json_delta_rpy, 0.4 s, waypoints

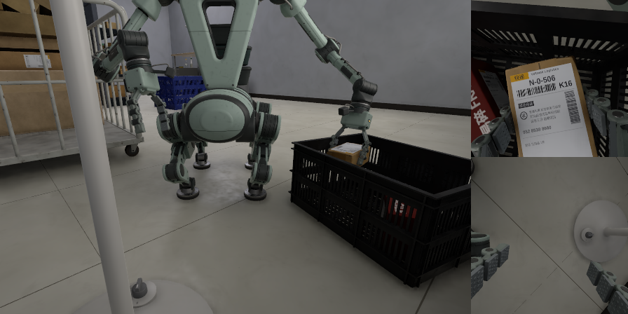R 461 -148 335, 20 20 -96, 97 -19 16, 116. L 282 442 205, 25 -24 -94, -69 -72 0, 86. Camera 1146 105 487, -95 -4 -31, -4 100 -1

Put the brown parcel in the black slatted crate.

{"right": {"position": {"x": 0.0, "y": -0.1, "z": 0.0}}, "left": {"position": {"x": -0.6, "y": 0.1, "z": -108.3}, "rotation": {"roll": 0.3, "pitch": -0.1, "yaw": 0.1}, "grip": 0.67}}
